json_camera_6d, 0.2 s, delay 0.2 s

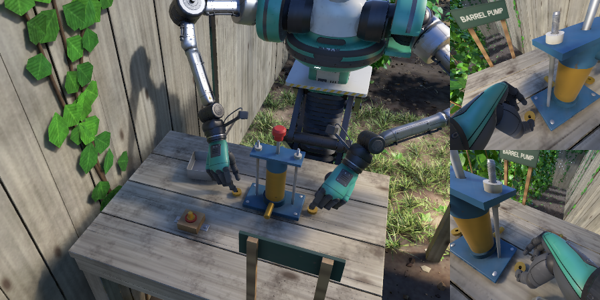R 32 98 1133, 43 76 48, -22 61 -76, 21, tips 15 22 124, 15 72 125, 7 43 74, -10 40 66, -21 39 59. L 257 142 1065, -34 58 74, 49 -57 67, 20, tips 15 -22 124, 15 -72 125, 6 -43 74, -10 -40 66, -22 -39 60. Base. Camera 833, -3 -78 -62
{"right": {"position": [0.032, 0.098, 1.133], "rotation": [0.873, -0.223, -0.434, -0.225, 0.607, -0.763], "gripper": 0.021, "thumb": [0.015, 0.022, 0.124], "index": [0.015, 0.072, 0.125], "middle": [0.007, 0.043, 0.074], "ring": [-0.010, 0.040, 0.066], "little": [-0.021, 0.039, 0.059]}, "left": {"position": [0.257, 0.142, 1.065], "rotation": [-0.806, -0.586, 0.090, 0.486, -0.566, 0.666], "gripper": 0.020, "thumb": [0.015, -0.022, 0.124], "index": [0.015, -0.072, 0.125], "middle": [0.006, -0.043, 0.074], "ring": [-0.010, -0.040, 0.066], "little": [-0.022, -0.039, 0.060]}, "base": [0.000, 0.000, 0.000]}

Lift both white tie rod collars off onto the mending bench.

{"right": {"position": [0.032, 0.098, 1.133], "rotation": [0.873, -0.223, -0.434, -0.225, 0.606, -0.763], "gripper": 0.021, "thumb": [0.015, 0.022, 0.124], "index": [0.015, 0.071, 0.125], "middle": [0.006, 0.044, 0.074], "ring": [-0.010, 0.040, 0.066], "little": [-0.021, 0.039, 0.059]}, "left": {"position": [0.257, 0.142, 1.065], "rotation": [-0.805, -0.586, 0.090, 0.486, -0.565, 0.666], "gripper": 0.048, "thumb": [0.015, 0.000, 0.125], "index": [0.015, -0.094, 0.126], "middle": [0.006, -0.044, 0.074], "ring": [-0.010, -0.040, 0.065], "little": [-0.021, -0.039, 0.060]}, "base": [0.000, 0.000, 0.000]}
